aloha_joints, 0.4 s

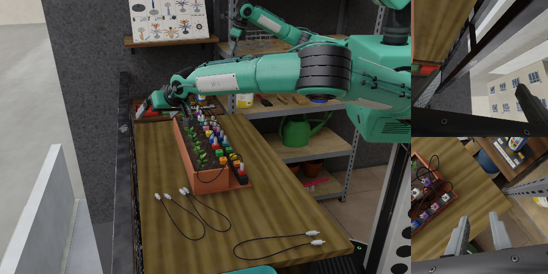R joints 79 70 -52 97 76 -105 32, 589 -524 1203, 29 -11 -95, -21 -98 5, 30. L joints 117 36 -126 82 120 -27 156, 801 180 1159, 59 -47 -66, 75 63 22, 110. Torso joints 684. Base. Camera 535 1141 1569, 10 -89 -45, -99 -10 -2
[2.041, 0.634, -2.196, 1.430, 2.091, -0.468, 2.728, 1.00, 1.386, 1.224, -0.904, 1.687, 1.331, -1.834, 0.554, 0.27, 0.684, 0.000, 0.000, 0.000]

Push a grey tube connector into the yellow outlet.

[2.033, 0.626, -2.195, 1.424, 2.172, -0.530, 2.867, 1.00, 1.386, 1.224, -0.904, 1.687, 1.331, -1.834, 0.554, 0.27, 0.684, 0.000, 0.000, 0.000]
